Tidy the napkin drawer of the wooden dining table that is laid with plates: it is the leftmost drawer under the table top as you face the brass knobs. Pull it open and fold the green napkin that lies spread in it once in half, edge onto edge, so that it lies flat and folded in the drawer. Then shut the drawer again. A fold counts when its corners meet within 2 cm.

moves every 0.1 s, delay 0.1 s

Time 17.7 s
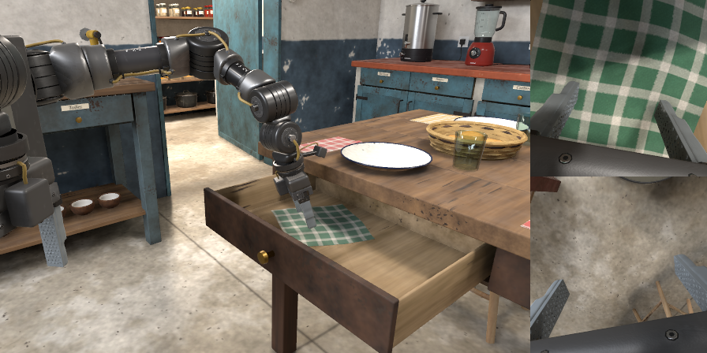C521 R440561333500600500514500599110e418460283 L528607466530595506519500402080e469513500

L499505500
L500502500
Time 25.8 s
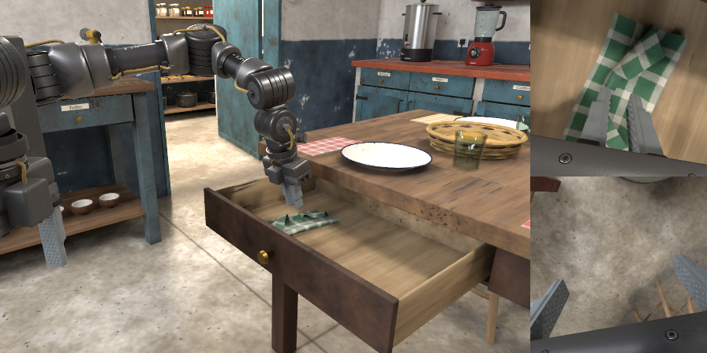C521 R440561333500600500514500599110e418460283 L521599469522596516568496427018e468510501

L502500491493468502500e507495482
L503499491493468502500e507492480
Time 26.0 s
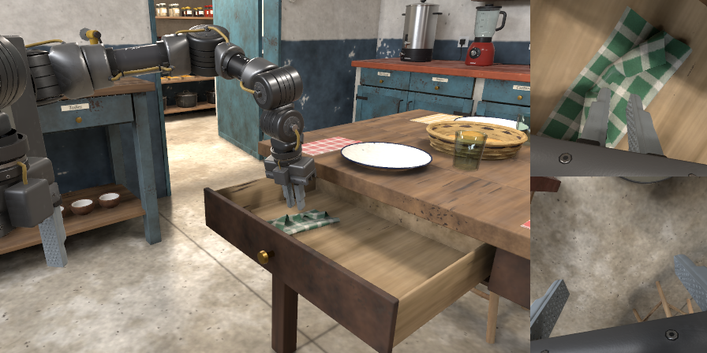C521 R440561333500600500514500599110e418460283 L522599467517597515583494444018e470510497

L503500491494469502500e506496482
L503500490493469502500e505502487
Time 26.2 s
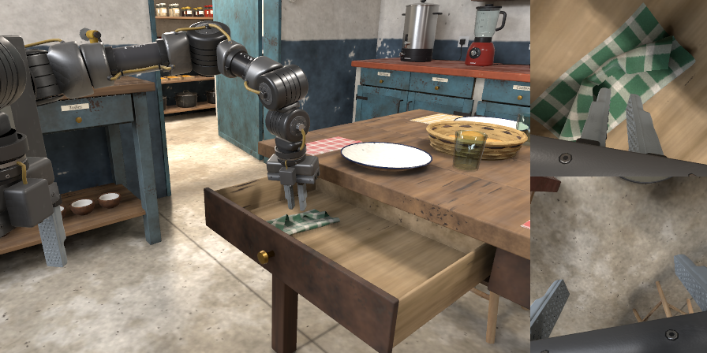C521 R440562333500600500514500599110e418460283 L522599465513598514593493463018e471508494

L503500490493468502500e505502487
L503500490493468502500e504500488
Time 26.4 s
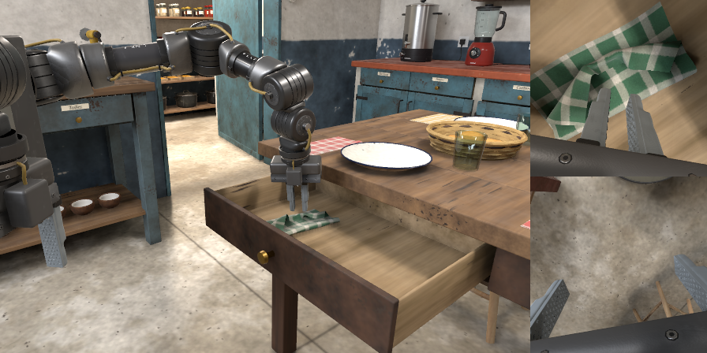C521 R440562333500600500514500599110e418460283 L523599464510599513597493478018e472508491

L503500490493469502500
L504500490493469502500
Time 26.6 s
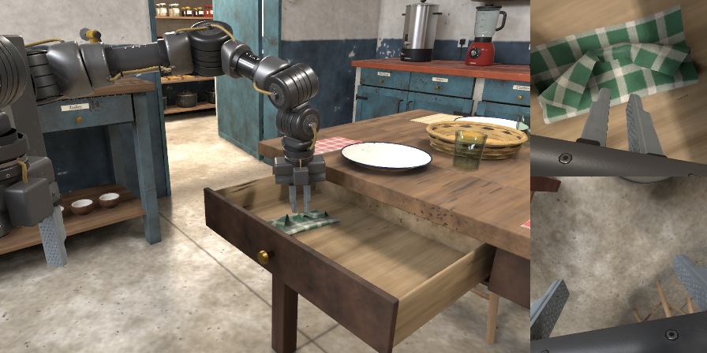C521 R440561333500600500514500599110e418460283 L524599462506599509600494500018e473508488

L504500490493470502500
L503500492495475502500e502504494
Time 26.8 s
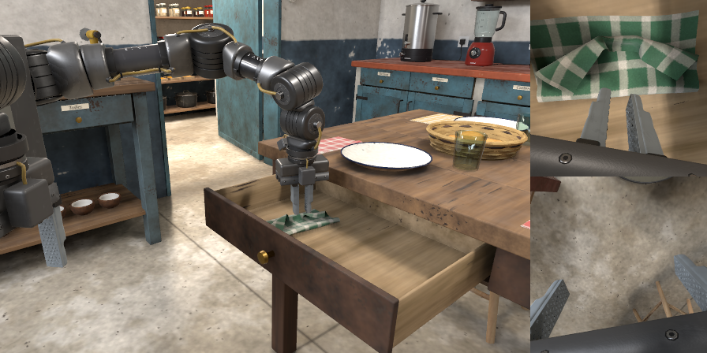C521 R440562333500600500514500599110e418460283 L525599460502600505596497526018e474510487

L502500494496482501500e501498496
L501500496498490501500e500497498
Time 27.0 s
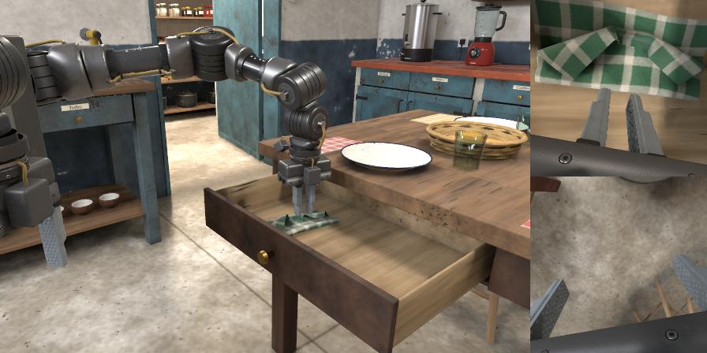C521 R440562333500600500514500599110e418460283 L525599458501600502592499539018e474511486

L500499499499496500500e500499500
L500500500
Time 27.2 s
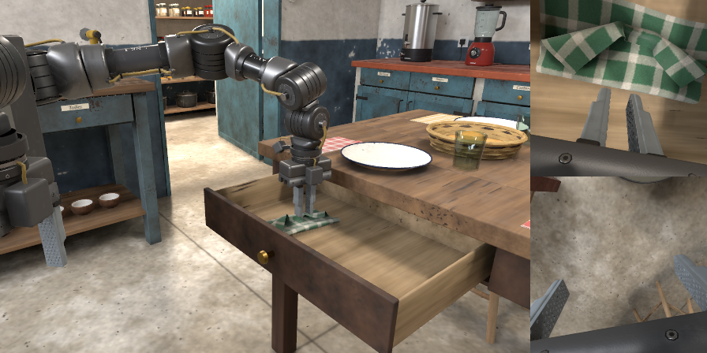C521 R440561333500600500514500599110e418460283 L525599457500600500588500547018e474510485

hold
hold
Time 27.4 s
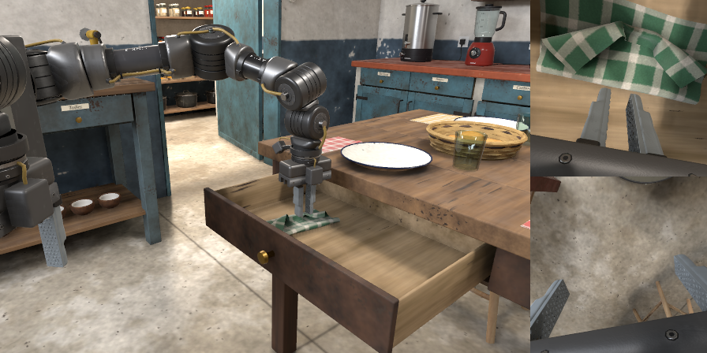C521 R440562333500600500514500599110e418460283 L525599457500600500588500547018e474510485

L502511499500500500482
L504522500
L502528501
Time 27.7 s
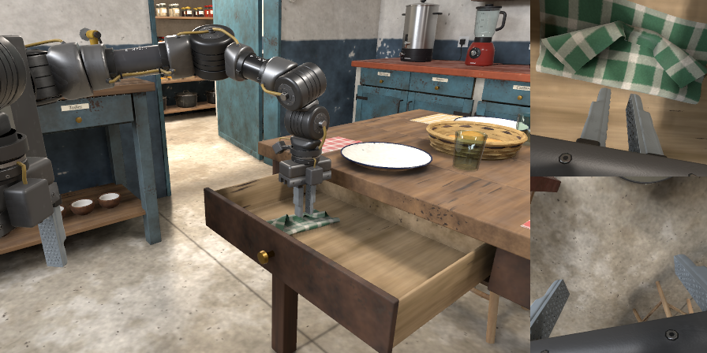C521 R440561333500600500514500599110e418460283 L525600457500600500588500547016e474511485

L500523504
L496513509
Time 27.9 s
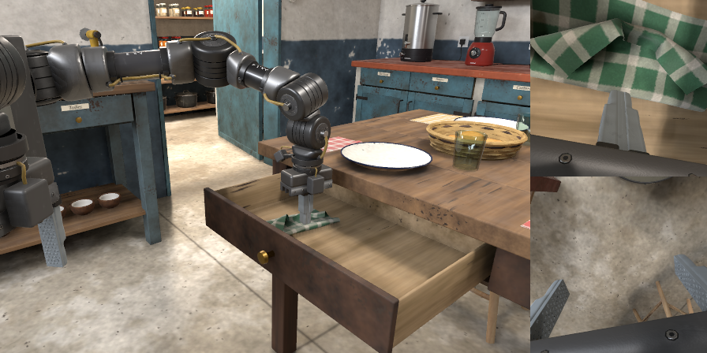C521 R440562333500600500514500599110e418460283 L526606457500600500588500547000e475515484

L493505514
L491501515
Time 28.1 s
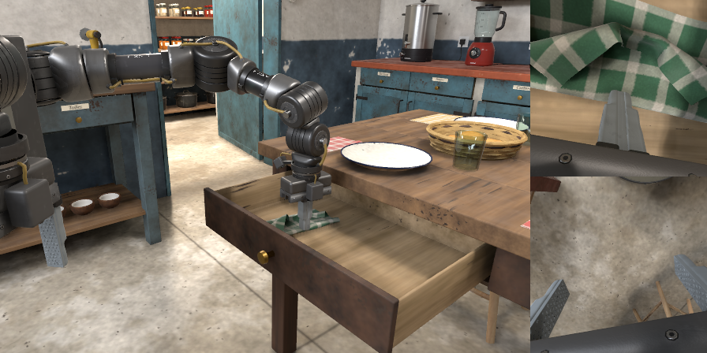C521 R440562333500600500514500599110e418460283 L526609459500600500588500547000e475517485

L492501515
L495500509
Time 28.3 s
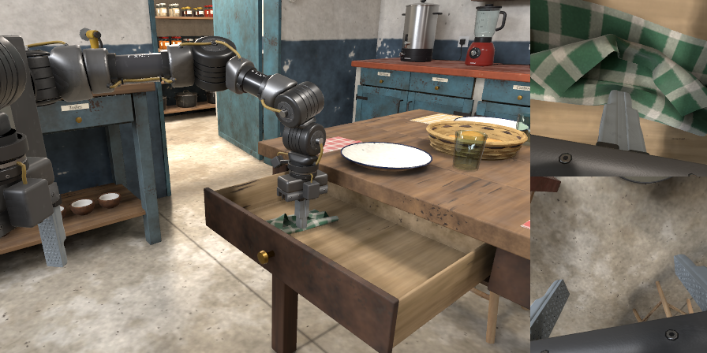C521 R440561333500600500514500599110e418460283 L524609461500600500588500547000e474517489

hold
hold
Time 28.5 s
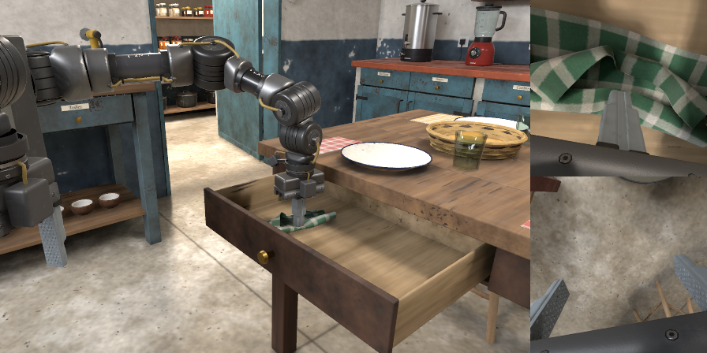C521 R440561333500600500514500599110e418460283 L523609464500600500588500547000e473517491

hold
hold
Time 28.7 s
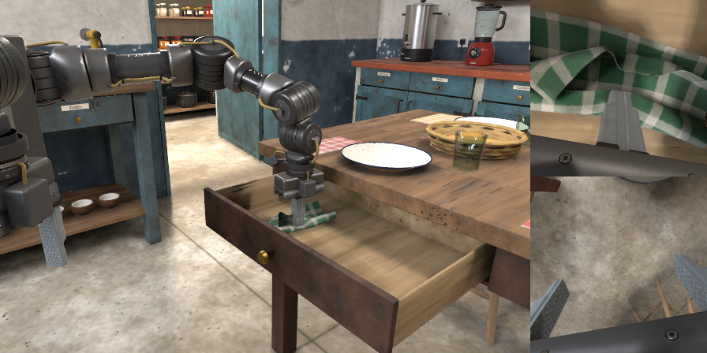C521 R440561333500600500514500599110e418460283 L523609464500600500588500547000e473517491

L499500502500500500540
L498500503500500500540
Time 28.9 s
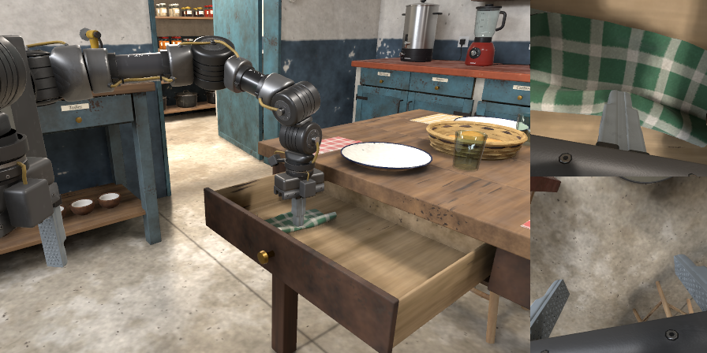C521 R440562333500600500514500599110e418460283 L523609464500600500588500547000e473517491

L498499504500500500540
L498499503500500500540
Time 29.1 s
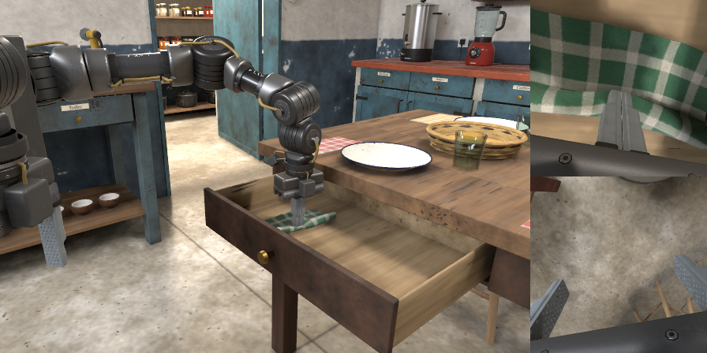C521 R440561333500600500514500599110e418460283 L522609465500600500588500547006e473517492

L498500503500500500540
L498500503500500500540
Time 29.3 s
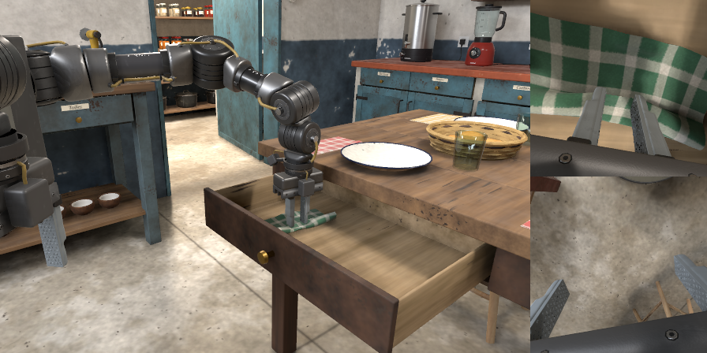C521 R440561333500600500514500599110e418460283 L522609465500600500588500547034e472517493

L498500503500500500540
L498499504500500500540
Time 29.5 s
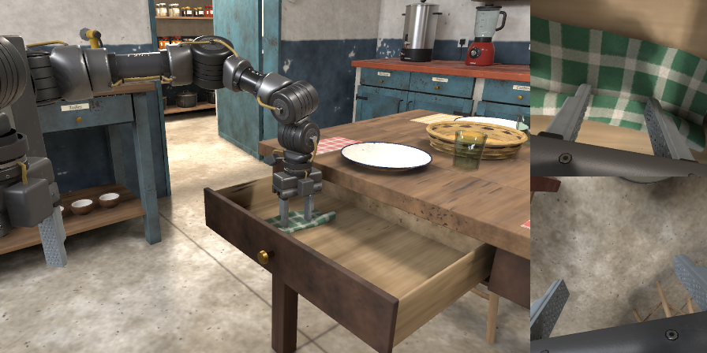C521 R440561333500600500514500599110e418460283 L522609466500600500588500547063e472517494

L496500507500500500532
L494500511
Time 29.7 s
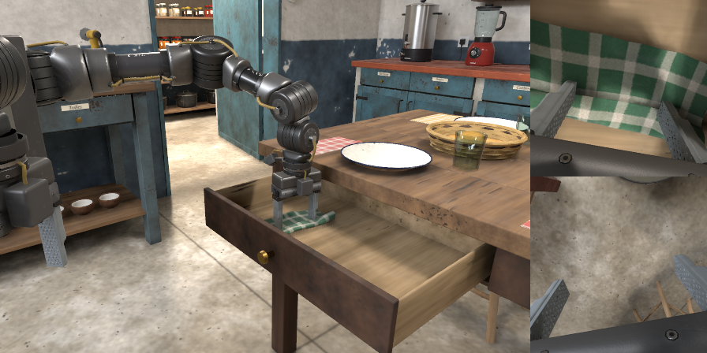C521 R440561333500600500514500599110e418460283 L521609467500600500588500547092e472516494

L492500515e494494513
L490497518e492494517
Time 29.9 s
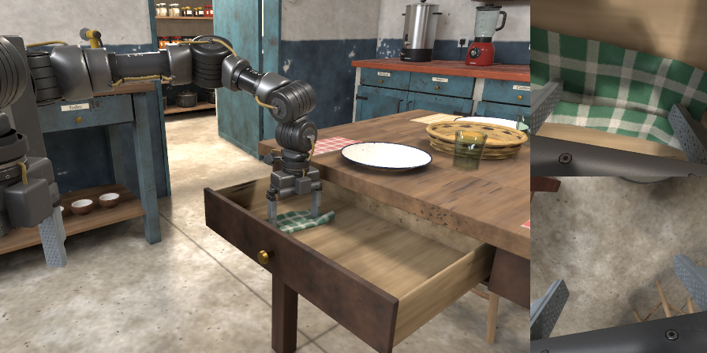C521 R440562333500600500514500599110e418460283 L520609469500600500588500547110e471516496

L490487519e490488519
L490476518e489485519
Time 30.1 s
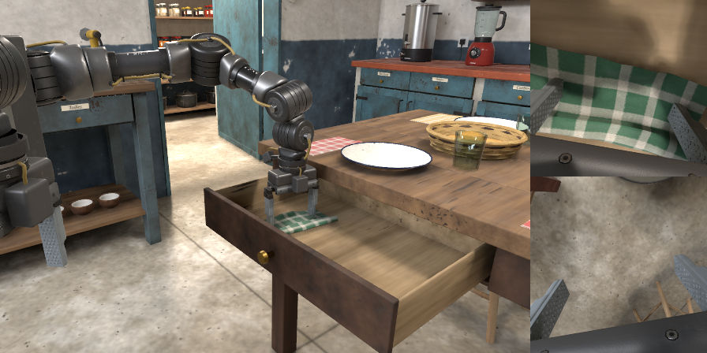C521 R440561333500600500514500599110e418460283 L519609471500600500588500547110e469515499

L493462513
L495453508
